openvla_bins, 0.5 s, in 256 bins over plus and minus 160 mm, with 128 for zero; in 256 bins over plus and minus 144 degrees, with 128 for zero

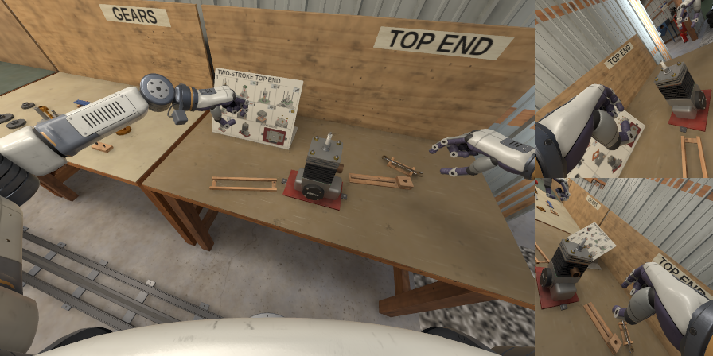R 431 -45 481, -22 21 95, -37 -92 12, 25, tips 15 19 124, 15 74 125, 6 44 74, -10 40 66, -21 39 59. L -85 -178 589, 45 38 81, -78 62 14, 10, tips 18 -29 106, 18 -65 108, 6 -44 74, -10 -40 66, -21 -39 59. Base. Head 0 50. Camera 632, 0 -64 -77

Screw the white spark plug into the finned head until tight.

129 128 128 128 128 128 66 128 128 128 128 128 128 128 128 128 128 128 128 128 128 128 128 128 128 128 128 128 28 128 128 128 128 128 128 128 128 128 128 128 128 128 128 128 128 128 128 128 128
